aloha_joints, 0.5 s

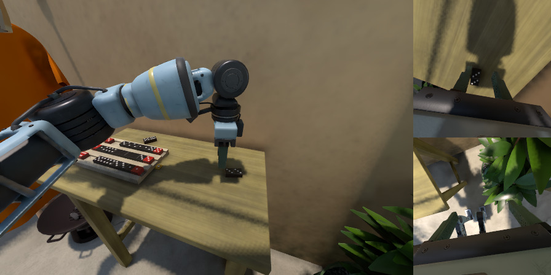R joints 161 43 -73 106 -61 115 -108, 484 -209 175, 0 0 -100, 0 -100 0, 110. L joints 149 24 -84 84 100 -102 -9, 616 113 54, 0 1 -100, 94 33 0, 44. Torso joints 77. Base. Camera 313 34 298, 80 33 -50, 38 -92 0
[2.592, 0.425, -1.465, 1.474, 1.748, -1.786, -0.152, 0.40, 2.802, 0.756, -1.278, 1.854, -1.067, 2.014, -1.881, 1.00, 0.077, 0.000, 0.000, 0.000]

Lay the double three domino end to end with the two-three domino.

[2.581, 0.338, -1.469, 1.423, 1.738, -1.761, -0.084, 0.40, 2.801, 0.757, -1.278, 1.856, -1.068, 2.012, -1.881, 1.00, 0.078, 0.000, 0.000, 0.000]
